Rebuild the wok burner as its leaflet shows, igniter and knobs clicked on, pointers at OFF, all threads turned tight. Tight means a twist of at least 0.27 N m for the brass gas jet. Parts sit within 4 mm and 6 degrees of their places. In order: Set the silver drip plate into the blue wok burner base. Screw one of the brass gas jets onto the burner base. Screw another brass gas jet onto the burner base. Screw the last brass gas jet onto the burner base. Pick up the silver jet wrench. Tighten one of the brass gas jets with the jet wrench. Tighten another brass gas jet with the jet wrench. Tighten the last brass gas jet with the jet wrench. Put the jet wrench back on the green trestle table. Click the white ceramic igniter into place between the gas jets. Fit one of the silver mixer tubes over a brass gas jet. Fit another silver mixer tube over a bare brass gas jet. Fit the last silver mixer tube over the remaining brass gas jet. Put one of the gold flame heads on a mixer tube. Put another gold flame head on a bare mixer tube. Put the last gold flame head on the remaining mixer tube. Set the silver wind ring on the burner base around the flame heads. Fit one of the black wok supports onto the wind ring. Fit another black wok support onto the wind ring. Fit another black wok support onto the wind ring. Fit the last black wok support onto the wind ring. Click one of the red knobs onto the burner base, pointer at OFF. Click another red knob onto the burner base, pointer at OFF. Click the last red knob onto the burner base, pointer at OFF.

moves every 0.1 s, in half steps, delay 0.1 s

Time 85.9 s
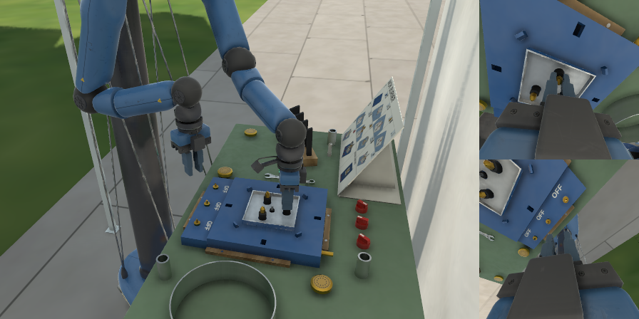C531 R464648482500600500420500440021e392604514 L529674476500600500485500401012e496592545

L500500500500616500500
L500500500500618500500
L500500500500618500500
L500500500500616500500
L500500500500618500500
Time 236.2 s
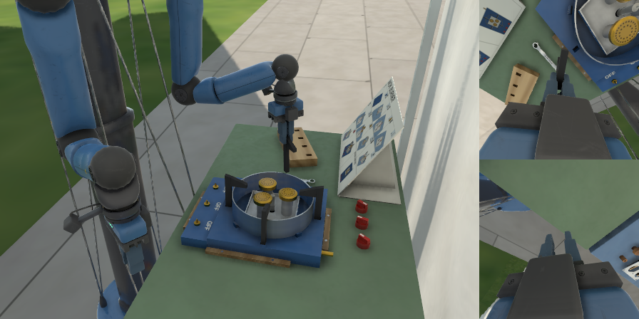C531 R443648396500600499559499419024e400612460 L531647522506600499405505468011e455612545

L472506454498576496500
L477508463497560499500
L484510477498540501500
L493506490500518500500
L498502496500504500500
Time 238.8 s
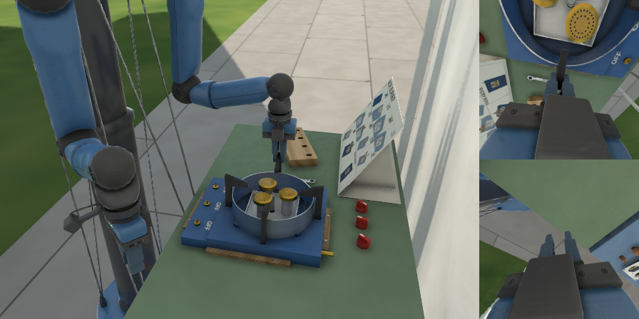C531 R443648396500600499559499419024e400612460 L526657510502600500403502524011e455612547

L504506496502500504500
L503506496
L501508497
hold
hold
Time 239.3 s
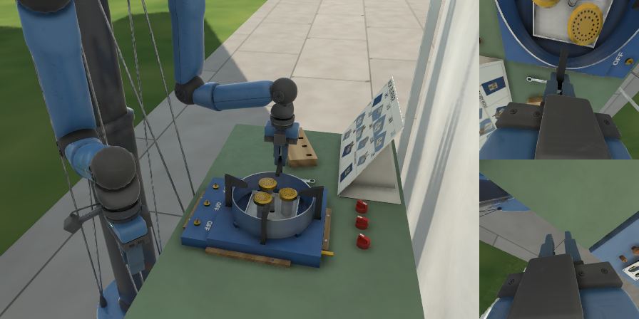C531 R443648396500600499559499419024e400612460 L526659510500600502403500524011e457612546

hold
L499500498498500501512
hold
hold
hold
hold
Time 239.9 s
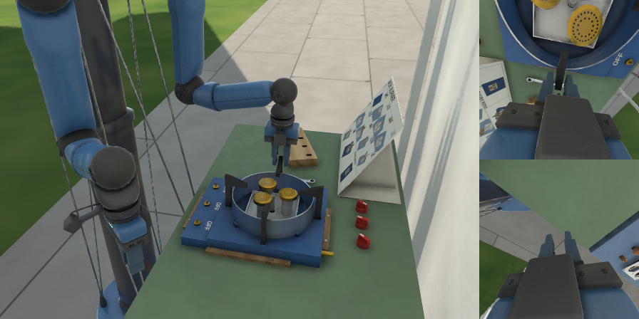C531 R443648396500600499559499419024e400612460 L526659509500600501403500524023e457612546

hold
L500476500500494500500
L500454500500484500500
L502452499500464500500
L499462498498440501500
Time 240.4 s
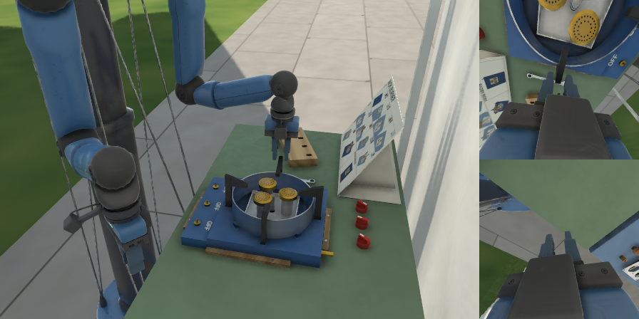C531 R443648396500600499559499419024e400612460 L526653509500600501401500514023e458612546

L499474498497424499500
L500484500499418498500
L501496502500430500500
L500504500500452500500
L500504500500476500500
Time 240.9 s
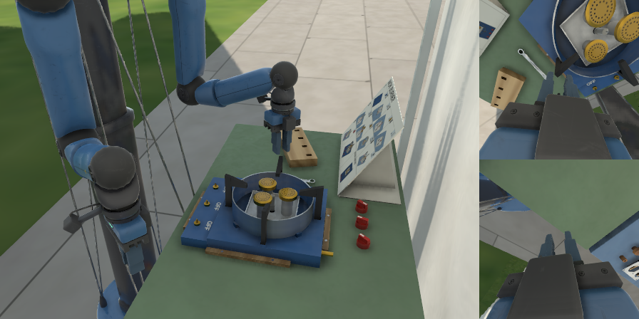C531 R443648396500600499559499419024e400612460 L526648509501600500415501447023e459613545

hold
hold
B500500499
B500500490
B500500475
B500500460
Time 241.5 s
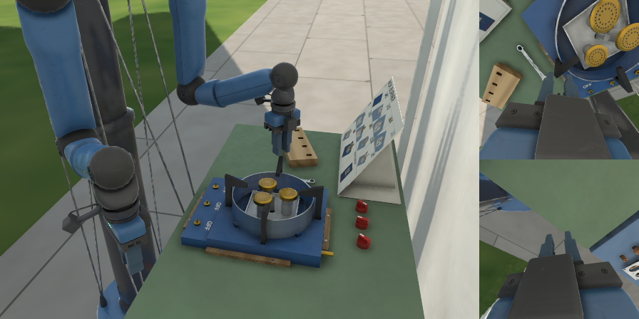C531 R440648395500600499557499418024e398612461 L526649507500600500415500447023e460613544

B500499447
B500499439
B500500436
B500500439
B500499446
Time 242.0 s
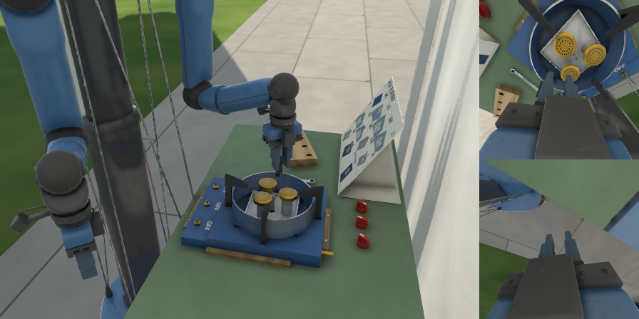C531 R415648393500600500538500408024e388612466 L523648483501600500406501466023e467613533

B500499458
B500500475
hold
hold
hold
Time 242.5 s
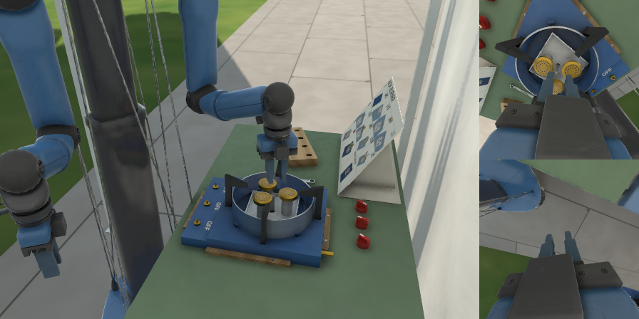C531 R403648394500600499528499404024e385612469 L520648472501600500403501476023e469613529

hold
hold
hold
L511504491500478500506
L526510481500452500500
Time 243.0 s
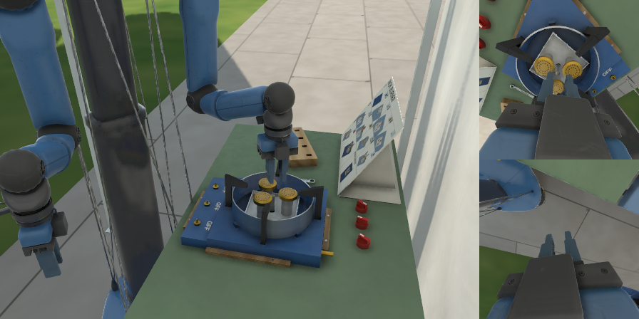C531 R403648394500600499528499404024e385612469 L520649472501600500403501476023e469613529

L540516469500426500500
L547520462500408500500
L551520458500400500500
L554520457500396500500
L555522459499396499500
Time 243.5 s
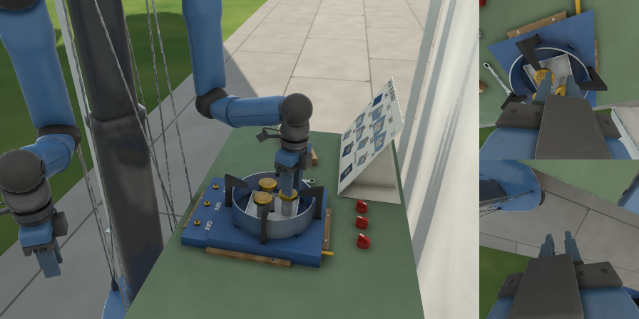C531 R403648394500600499528499404024e385612469 L533654462500600501452501412029e480612517

L556522462499396499500
L556520464499396499500
L559520467499394499500
L561522473499394499500
L564522478499396499500
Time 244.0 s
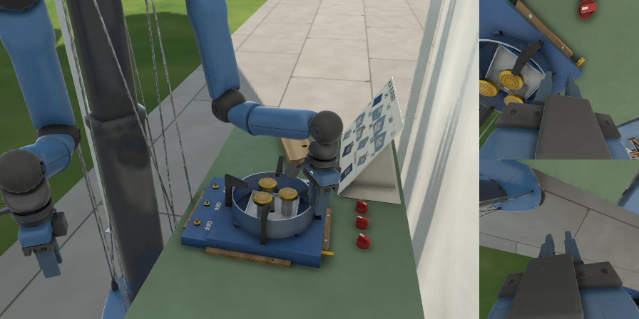C531 R403648394500600499528499404024e385612469 L547660453500600501540501408029e490610508

L566524485499396499500
L568526495500394500500
L568528504500394500500
L565532509499396499500
L564540517499398499500
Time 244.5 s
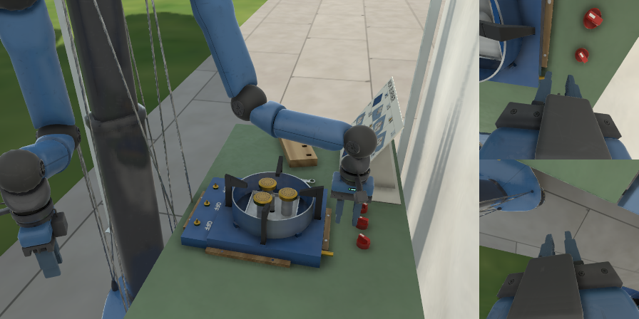C531 R403648394500600499528499404024e385612469 L565667450499600501599501485029e504604500

L557544521499406499500
L542544517500432497500
L524540512500458497500
L510524507500480500500
L501508501
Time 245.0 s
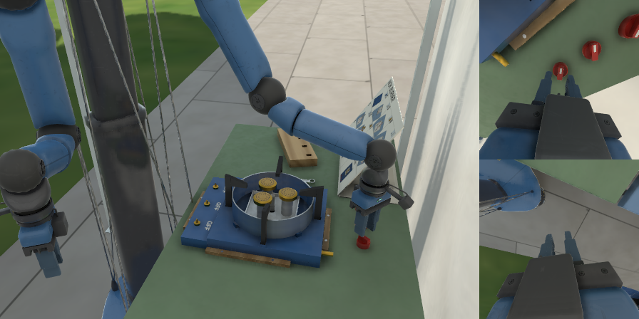C531 R403648394500600499528499404024e385612469 L579679454500600500583500556029e515598497

hold
hold
hold
hold
L501508499500500497500
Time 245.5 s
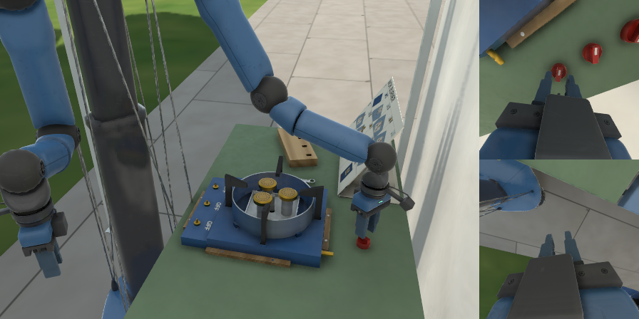C531 R403648394500600499528499404024e385612469 L579680454500600500582500558029e515598496

L500516497500498497500
L500524497
L501526499
L500520500
L499510501
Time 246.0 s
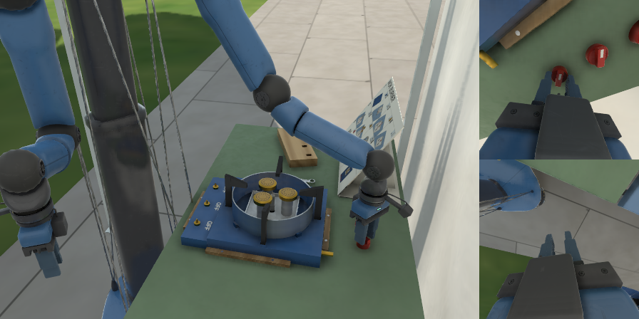C531 R403648394500600499528499404024e385612469 L579686454501600500581500559029e517596495

L500504500
hold
hold
L500500500500500500470
hold
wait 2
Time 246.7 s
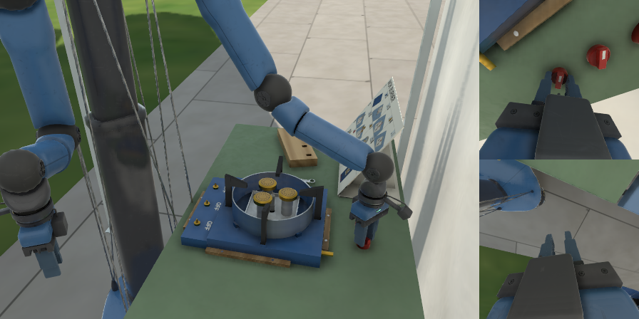C531 R403648394500600499528499404024e385612469 L579687454501600500581500559029e518595494

hold
hold
hold
hold
L497480497500502500500
L488458492500508500500
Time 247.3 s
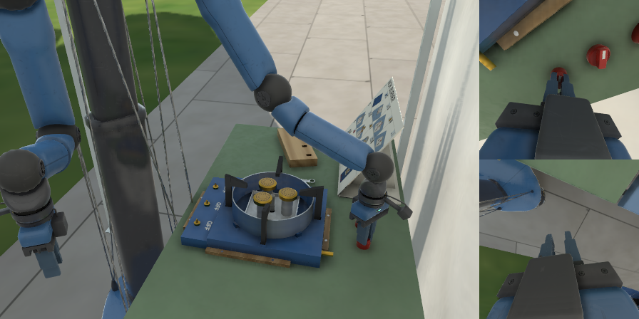C531 R403648394500600499528499404024e385612469 L579686454501600500581500558010e518596494

L464450474500522500500
L439452456500538500500
L418460444500550500500
L403470439500558500500
L395478439501562501500
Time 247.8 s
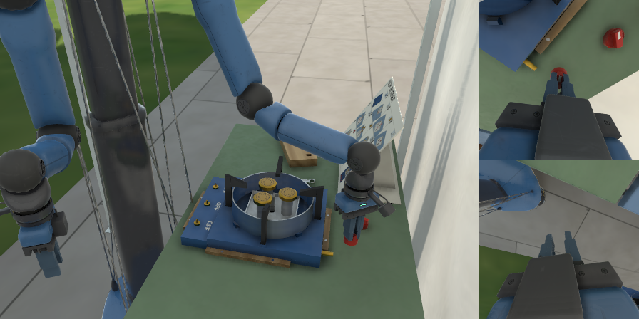C531 R403648394500600499528499404024e385612469 L564674443501600499596499530010e506602496

L391482444501564501500
L388486452500564503500
L384490462500564503500
L380492475500564500500
L379492488500564500500
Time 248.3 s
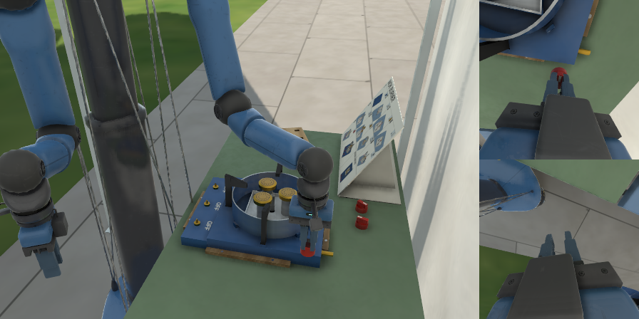C531 R403648394500600499529499404024e385612469 L530669430501600499593499464010e488608499

L378494503500562503500
L380496519500562503500
L385498537501564501500
L388498551501564501500
L396498564500564503500
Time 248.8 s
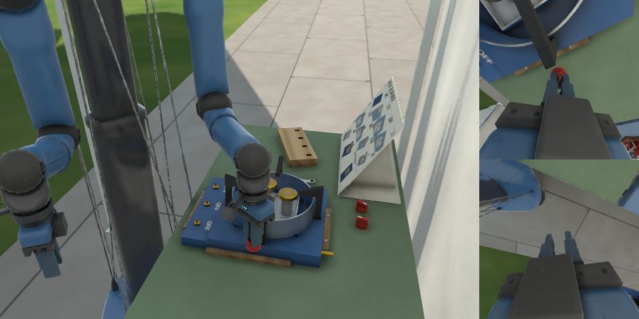C531 R403648394500600499528500404024e385612469 L498668437501600500556499417010e476612514

L402500572500564503500
L406502579500564500500
L412504585500562500500
L419510586501560501500
L429514581501556501500
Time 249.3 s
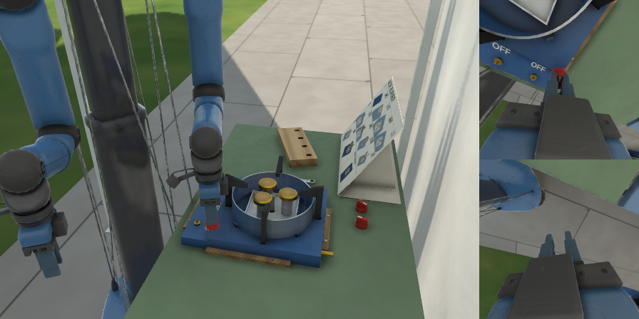C531 R403648394500600499528499404024e385612469 L475668456501600499505499400010e473612534

L448518561500542503500
L469522539500526503500
L485516519501514501500
hold
hold
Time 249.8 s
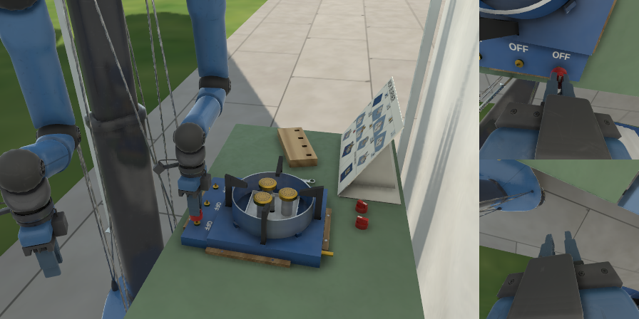C531 R403648394500600499528499404024e385612469 L465673468500600500476500403010e477610547

hold
L500506503
L500512503
L501516501
L500516500
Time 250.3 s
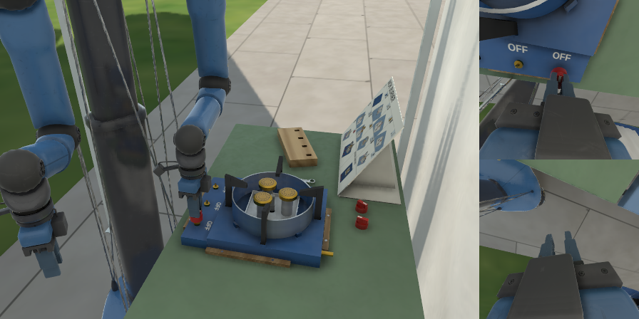C531 R403648394500600499528499404024e385612469 L465674469500600500476500403010e477610547

L500514500
L500512500
L500516500
L500522500
L500522500
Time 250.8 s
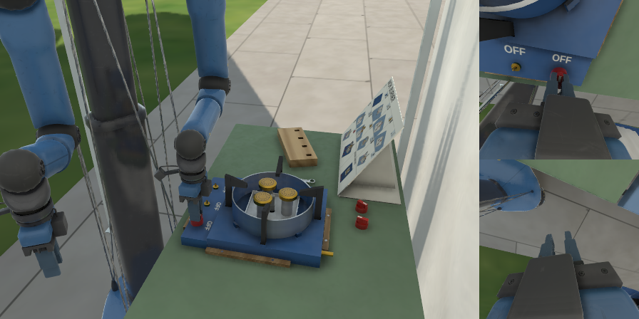C531 R403648394500600499529499404024e385612469 L465677468499600500476500403010e476610547

hold
L500514500
L500506500
L500500500
L500496500
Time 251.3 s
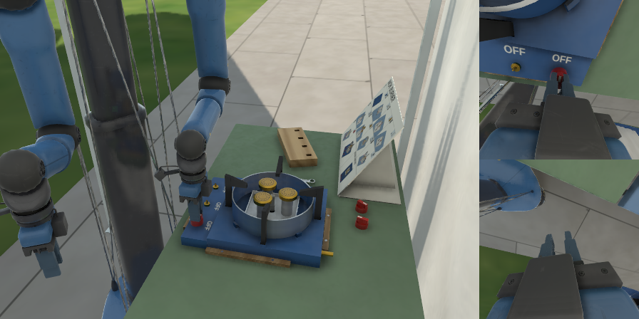C531 R403648394500600499528499404024e385612469 L465677468499600500476500403010e477610547

hold
hold
L500500500
hold
hold
hold
L500500500500500500513
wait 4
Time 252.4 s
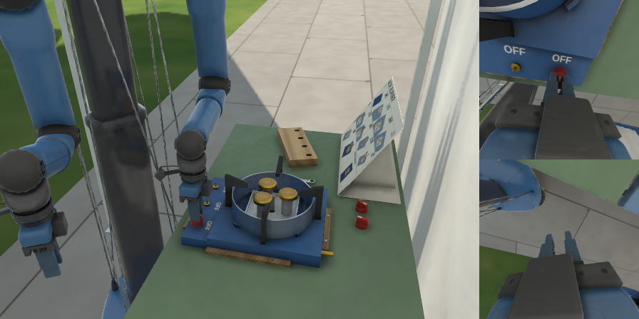C531 R403648394500600499528499404024e385612469 L465677468499600500476500403015e477610547

hold
hold
hold
L500474500
L504446498500500500506
L520424497
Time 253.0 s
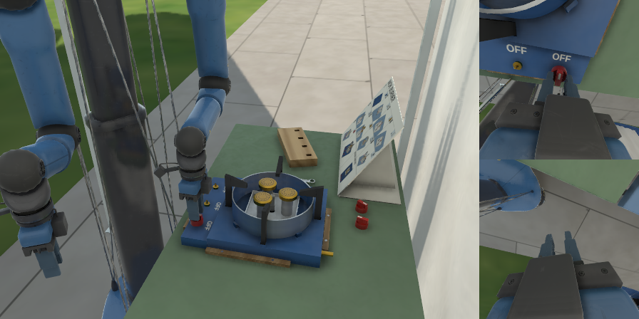C531 R403648394500600499528499404024e385612469 L465673468499600500476499403023e477610547

L539414493500502500500
L562418493500504500500
L583430499500506500500
L601446510501508499500
L611462522501508499500
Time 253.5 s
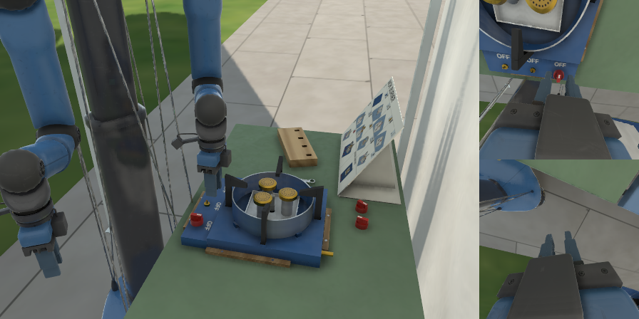C531 R403648394500600499528499404024e385612469 L484651468499600499472499404029e469610545

L614476534501508499500
L614486542501508496500
L613494546501510496500
L613500549501510499500
L613506546501508499500
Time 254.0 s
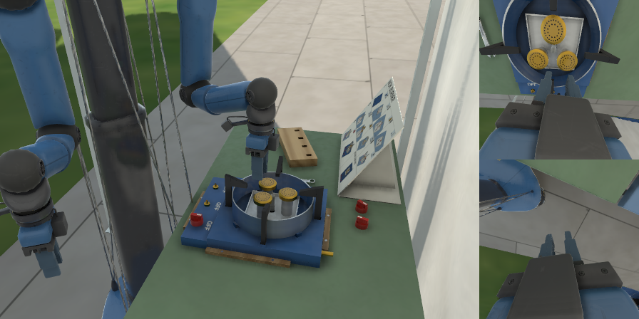C531 R403648394500600499528499404024e385612469 L515647479498600499464498407029e463612535

L614510545503508497500
L617512539503508497500
L618516529501508499500
L619520516501510499500
L619524505503510497500
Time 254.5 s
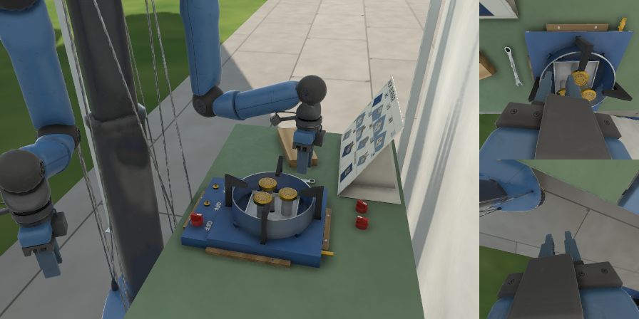C531 R403648394500600499528499404024e385612469 L547651488498600499456499410029e478613522

L616530488501508496500
L611538470500508497500
L601548458500508500500
L589560452501506499500
L571574454500506497500
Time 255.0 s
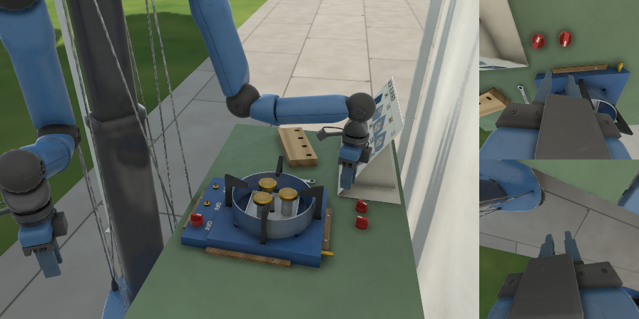C531 R403648394500600499529499404024e385612469 L573662481499600500450499413029e499609513

L550580462
L528570477499502499500
L510552490
L503528497
hold
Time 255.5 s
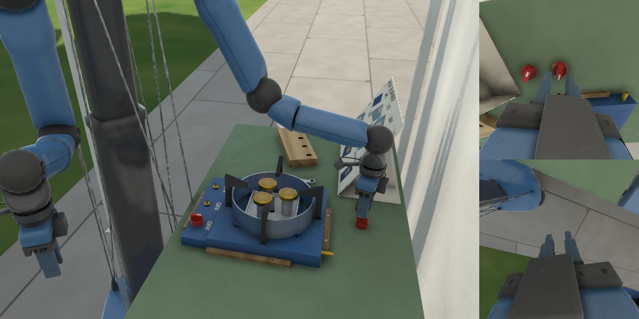C531 R403648394500600499529499404024e385612469 L583680474499600500448499414029e513602506

L500500500
hold
L500502500
L500508497
L500516497501500499500
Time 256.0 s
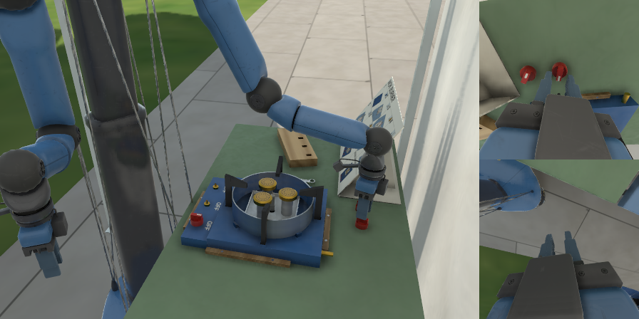C531 R403648394500600499528499404024e385612469 L583680474499600500448499414029e513602506

L499524499
L500526500
L500520500
L499512501
hold
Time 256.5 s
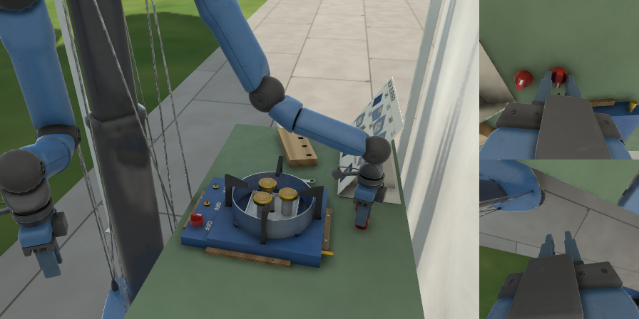C531 R403648394500600499528499404024e385612469 L583687474500600500448500414029e515601505

hold
L500500500500498500470
hold
hold
hold
hold
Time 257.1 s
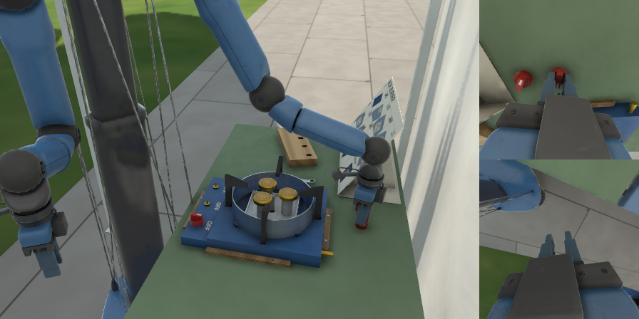C531 R403648394500600499528499404024e385612469 L583686474500600500449500414011e515601505

hold
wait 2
L497480500500502500500
L490458502500506500500
L471446508500516500500
L449442513500530500500
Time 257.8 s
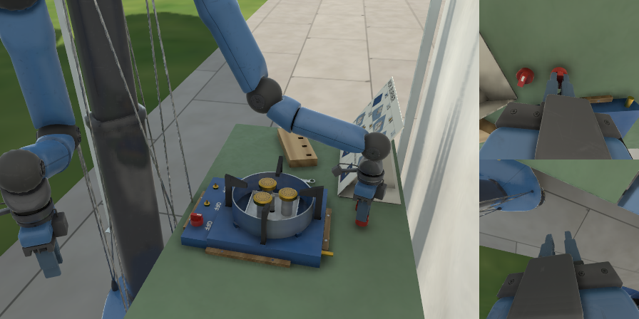C531 R403648394500600499528499404024e385612469 L581680474500600500446500416010e509604507

L431448517500540500500
L426458520499544501500
L438476516500536503500
L458492510501526501500
L479498505501514501500
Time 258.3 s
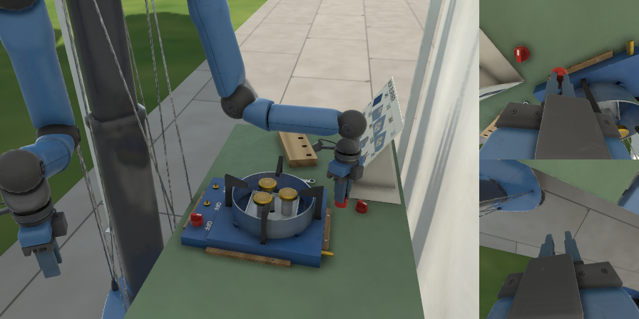C531 R403648394500600499528499404024e385612469 L565669478500600500421500439010e492610515

hold
hold
hold
hold
B497504500
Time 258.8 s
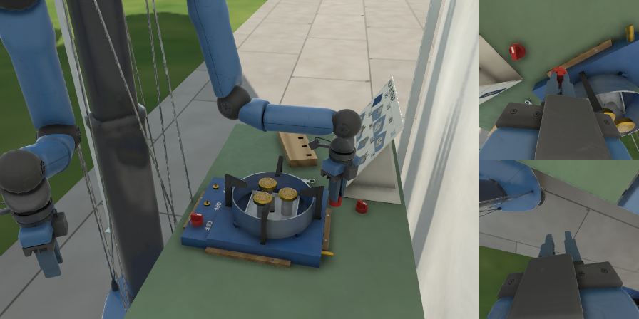C531 R403648394500600499528499404024e385612469 L563669479500600500419500442010e492610515

B491511499
B484519499
B479525499
B476530499
B474532499
